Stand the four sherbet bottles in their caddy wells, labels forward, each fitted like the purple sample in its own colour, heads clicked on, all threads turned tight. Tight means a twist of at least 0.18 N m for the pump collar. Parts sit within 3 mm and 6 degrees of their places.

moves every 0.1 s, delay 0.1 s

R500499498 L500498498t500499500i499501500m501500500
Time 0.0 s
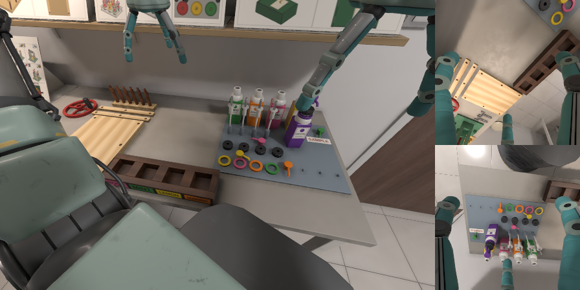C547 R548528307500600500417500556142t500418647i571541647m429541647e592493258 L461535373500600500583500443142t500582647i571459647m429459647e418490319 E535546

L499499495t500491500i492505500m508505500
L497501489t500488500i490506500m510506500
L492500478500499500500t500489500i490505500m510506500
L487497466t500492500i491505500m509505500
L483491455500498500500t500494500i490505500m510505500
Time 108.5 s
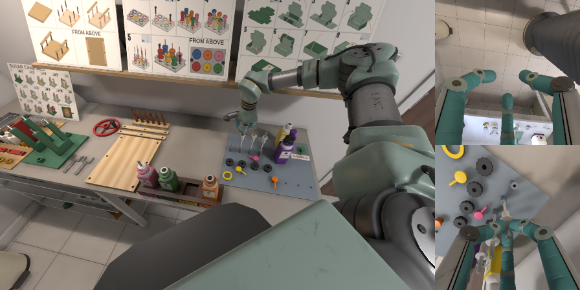C550 R530630381501600509514491599006t500490647i510506648m491505648e584542343 L379526240500600500588500548040t500528646i524486646m476486646e392490175 E475550

Rt500509495i488493492m512493492
Rt500514491i482489486m519489486
Rt500515491i481489486m519489486
R501497499
R501492499
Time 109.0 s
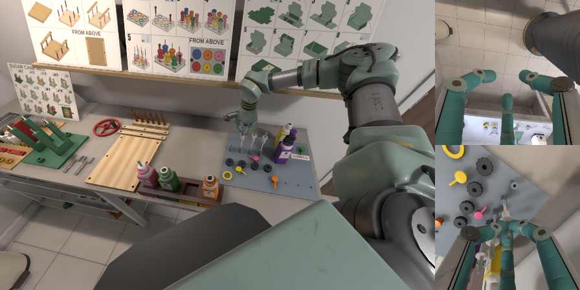C550 R530630381501600509514491599002t500491646i508505646m492504647e584542342 L379526240500600500588500548040t500528646i524486646m476486646e392490175 E475550

R501483499
R500470499
R499460498
R495460495
R488465489
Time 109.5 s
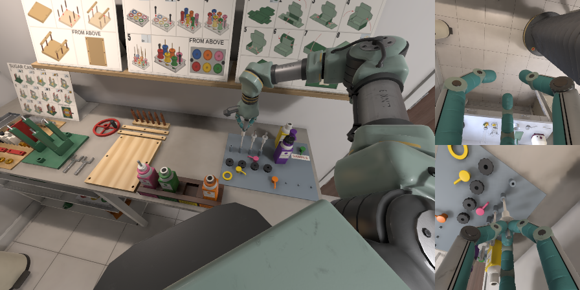C550 R530621381501600509514491599002t500491646i508505646m492504646e585538341 L379525240500600500588500548040t500528646i524486646m476486646e392490175 E475550

R474473480
R461477472
R452479467499500499500
R449478465
R448478465499500500500
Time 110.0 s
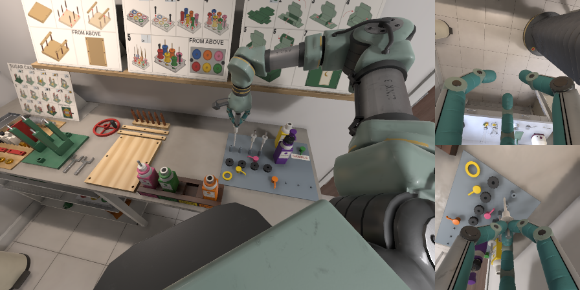C550 R517609373502600509514491599002t500491646i508505646m492504646e579530342 L379525240500600500588500548040t500528646i524486646m476486646e392490175 E475550

R448478464
R448478464
R448478465
R448479465499500501500
R448479465
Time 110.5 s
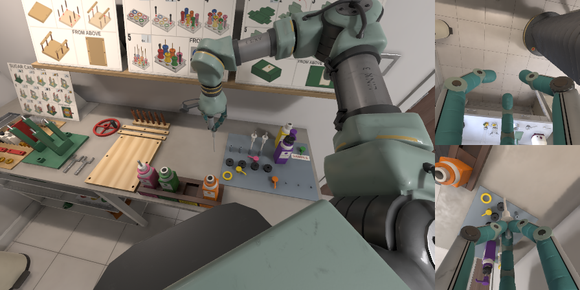C550 R492599356502600508514492599002t500491646i508505646m492504646e557522346 L379526240500600500588500548040t500528646i524486646m476486646e392490175 E475550

R448478465
R449478465499500500500
R449478465
R449480465
R451482466499500501500
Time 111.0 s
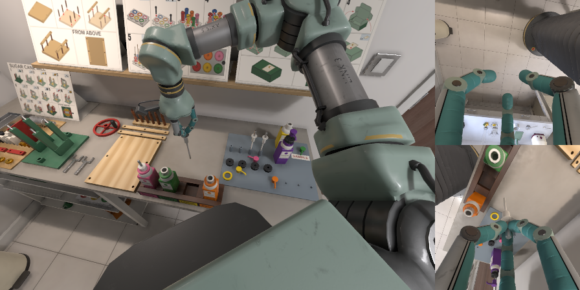C550 R468590340502600507514493599002t500491646i508505646m492504646e534517343 L379526240500600500588500548040t500528646i524486646m476486646e392490175 E475550

R455486469
R466490476
R477494483
R489497491
hold
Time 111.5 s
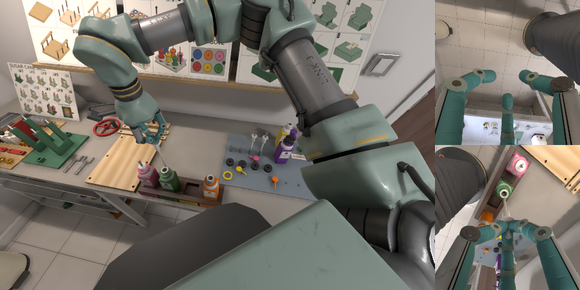C550 R453585330502600506515494599002t500491646i508505646m492504646e521515339 L379526240500600500588500548040t500528646i524486646m476486646e393490175 E475550

Rm519491487
hold
hold
R501504500500499501500
R501509500501499501500
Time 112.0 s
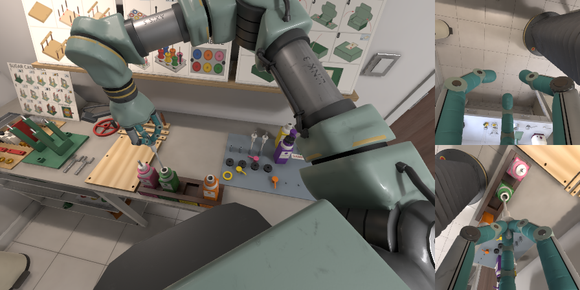C550 R451585329501600506514494599002t500491646i508505646m492505646e519515338 L379526240500600500588500548040t500528646i524486646m476486646e392490175 E475550

R502515500
R502518500
R502524500
R502531500
R502539499
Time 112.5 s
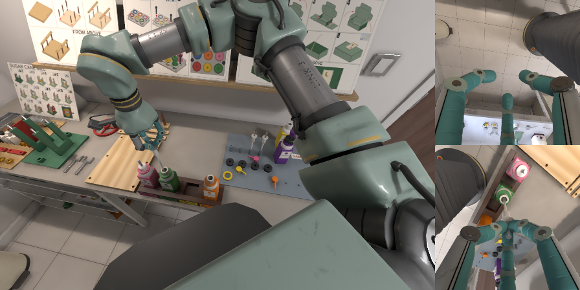C550 R451594329500600507514493599002t500491646i508505646m492505646e518521340 L379526240500600500588500548040t500528646i524486646m476486646e392490175 E475550

R502545499
R502548499
R502548499
R501541499
R501533499
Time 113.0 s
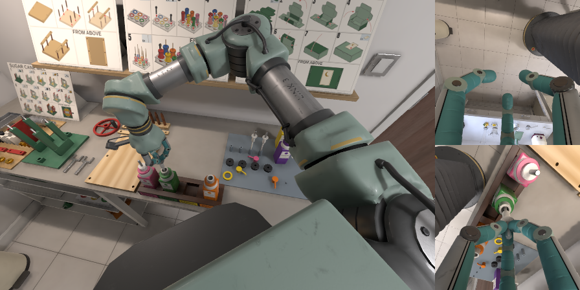C550 R451614329501600507514493599002t500491646i508505646m492505646e515534343 L379526240500600500588500548040t500528646i524486646m476486646e393490175 E475550

R502523500
R502516499
hold
hold
hold
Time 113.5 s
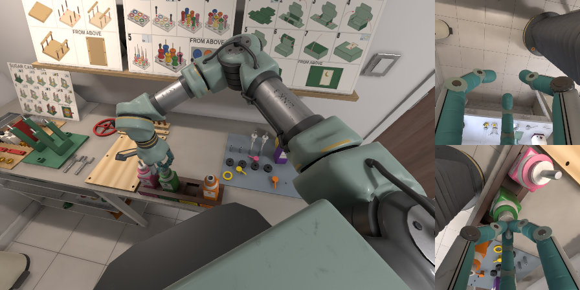C550 R451623329501600507514493599002t500491646i508505646m492505646e514539343 L379526240500600500588500548040t500528646i524486646m476486646e393490175 E475550

Rt500510495i486492491m514492491
Rt500504498i495497497m505497497
Rt500499500i501500500m499500500
R501500500t500498500i502501500m498501500
Rt500497500i502501500m498502500
Rt500496500i503502500m497502500
Rt500496500i503502500m496502500
hold
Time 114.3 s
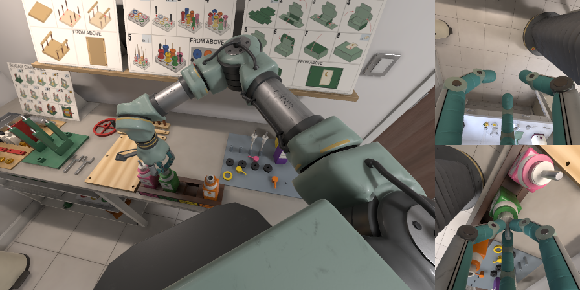C550 R451623329500600507514493599010t500487646i511506647m489507647e514539343 L379526240500600500588500548040t500528646i524486646m476486646e393490175 E475550

Rm498501500
hold
R502497499
R502492500
R502485500t500498500i502501500m498501500
R504479501
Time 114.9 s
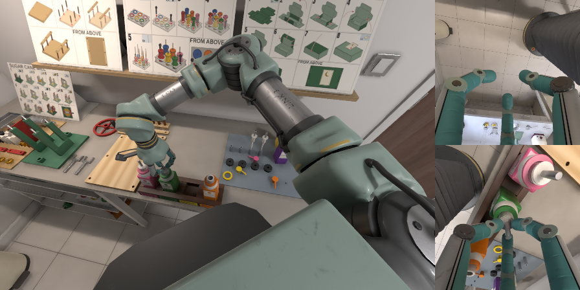C550 R451623329500600507514493599016t500484646i513508647m486508647e514539343 L379526240500600500588500548040t500528646i524486646m476486646e393490175 E475550

R509476503t500498500
R521480509501501500500
R534488516
R546496523502501500500
R554501527502501499500
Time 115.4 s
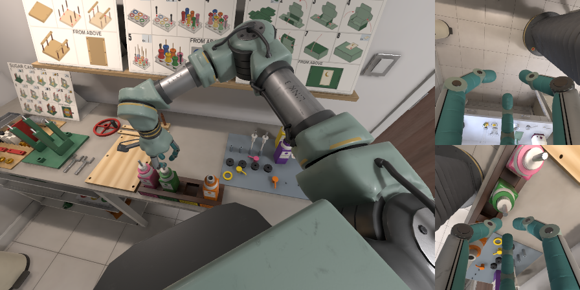C550 R459614333500600508515492599020t500482646i515509647m484509647e526532346 L379526240500600500588500548040t500528646i524486646m476486646e393490175 E475550

R558502529503501499500
R559502530503501499500
R558502530503501499500
R558503529
R558503529502501499500
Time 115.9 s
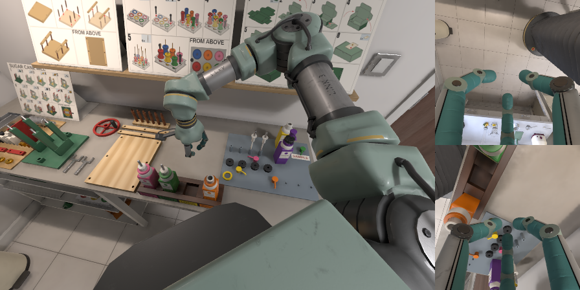C550 R481616345501599512516488598020t500482646i515509647m484509647e545531348 L379526240500600500588500548040t500528646i524486646m476486646e392490175 E475550

R559503529503501499500
R558503530503501499500
R558503530503501500500
R558503530503501499500
R559503529503501499500
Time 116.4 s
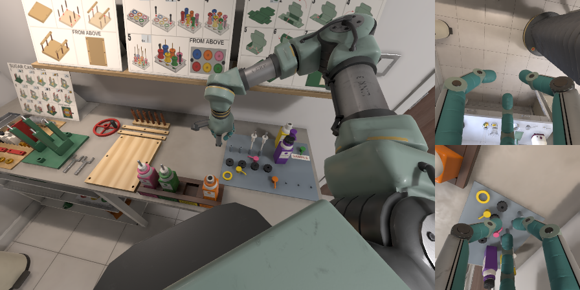C550 R506617359502599515517485597020t500482646i515509647m484509647e569531346 L379526240500600500588500548040t500528646i524486646m476486646e392490175 E475550

R558503530503501499500e547512484
R557504529e545515483
R555506528502501499500e541519483
R550506525502501499500e535519484
R538506519502501499500e524514488
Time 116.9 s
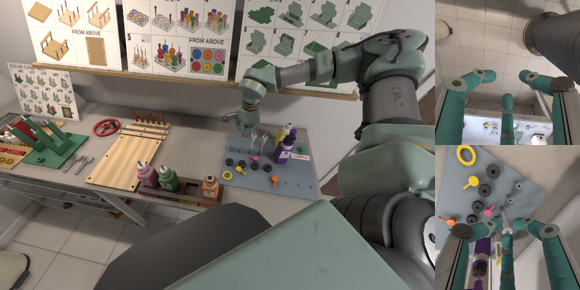C550 R533620374503598519518481596020t500482646i515509647m484509647e594538337 L379525240500600500588500548040t500528646i524486646m476486646e392490175 E475550

R526505513502501500500
R513503507
hold
hold
hold
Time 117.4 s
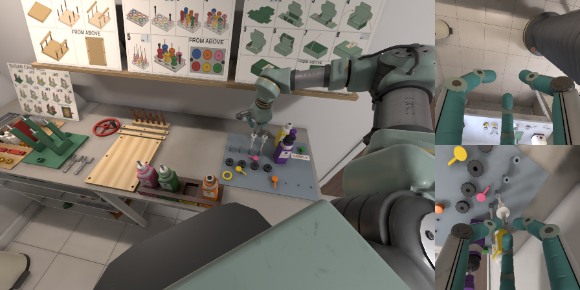C550 R542622379503598520519479596020t500482646i515509647m484509647e598540335 L379525241500600500588500548040t500528646i524486646m476486646e392490175 E475550

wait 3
R500498499
hold
hold
R500501499498500500500
R500506499497500500500
R500512500494500501500
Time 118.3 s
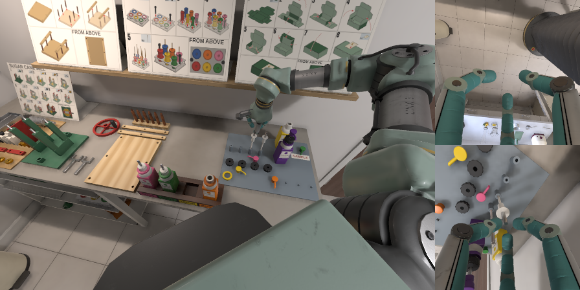C550 R542622379504598520519480596020t500482646i515509647m484509647e598540335 L379525240500600500588500548040t500528646i524486646m476486646e392490175 E475550

R500517500492500502500
R501517501492500502500
R501513500494500501500
hold
hold
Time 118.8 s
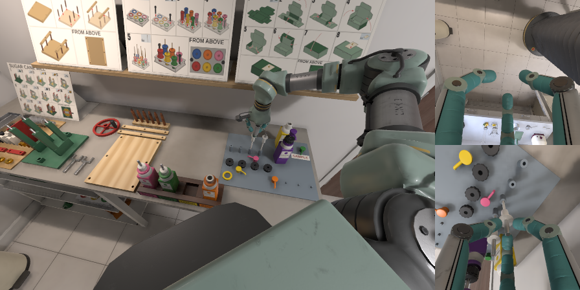C550 R542629379502600509519490598020t500482646i515509647m484509647e595543337 L379525240500600500588500548040t500528646i524486646m476486646e392490175 E475550

hold
Rt500504500i496498500m504498500
Rt500505500i495497500m505497500
Rt500505500m505497500
Rt500505500i495497500m505497500
